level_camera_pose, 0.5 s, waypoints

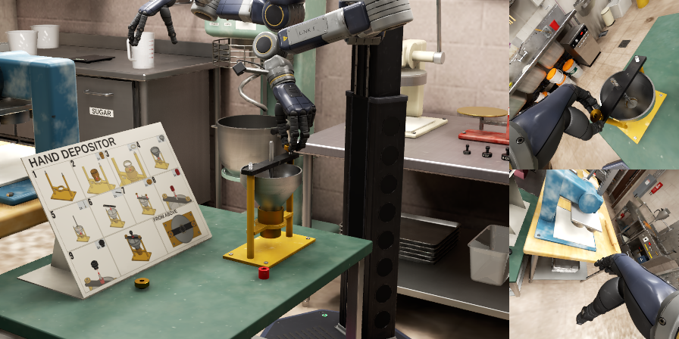R -283 222 2224, 0 100 0, -89 0 -45, 96, tips 15 -12 123, 21 106 124, 4 106 125, -13 107 122, -28 104 102. L 82 408 1737, -1 100 0, -51 -1 86, 21, tips 16 -30 124, 23 -65 125, 6 -66 125, -10 -43 56, -22 -41 51. Base. Camera 1419, 0 26 97, 100 0 0
R429556806500600500411500455096t500500500i500500500m500500500r500500500l500500500 L521602684499600500449499586021t500500500i500500500m500500500r500500500l500500500 B500500500

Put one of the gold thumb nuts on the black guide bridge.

L520602684499600500540500592005t499485495i499506499m500509497l501501501
